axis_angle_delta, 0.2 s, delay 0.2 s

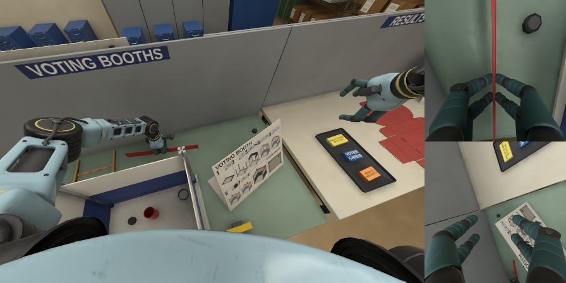R 487 -397 478, 52 -7 -85, -85 0 -52, 56, tips 19 -37 131, 19 36 131, -19 36 131, -19 -36 131. L 510 315 81, 1 1 -100, -98 -21 -1, 0, tips 19 5 130, 19 -8 130, -19 -8 130, -19 5 130. Base. Camera 125 5 778, 55 4 -83, 7 -100 0

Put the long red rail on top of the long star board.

right position: 0.0 0.0 0.0; gripper: 5.7; thumb: 0.0 -0.1 0.0; index: 0.0 0.0 0.0; middle: 0.0 0.0 0.0; ring: 0.0 -0.1 0.0
left position: 1.0 -7.7 11.2; rotation: -0.15 0.21 -0.97 5.3; gripper: 0.0; thumb: 0.0 -2.5 -1.7; index: 0.0 3.6 -2.8; middle: 0.0 3.6 -2.8; ring: 0.0 -3.5 -2.8
base: 0.0 0.0 0.0
